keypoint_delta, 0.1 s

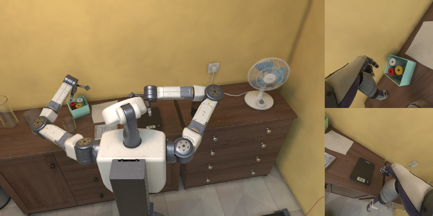R -91 1061 1154, 0 100 0, 1 0 100, 96, tips 15 -12 123, 21 106 124, 4 106 125, -13 107 122, -28 104 102. L -622 1137 1375, -38 93 0, 0 0 -100, 52, tips 15 -1 124, 15 -92 125, 6 -44 74, -10 -40 66, -21 -39 60. Base. Camera 1343, -1 68 73, 100 2 0

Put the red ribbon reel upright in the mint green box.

done
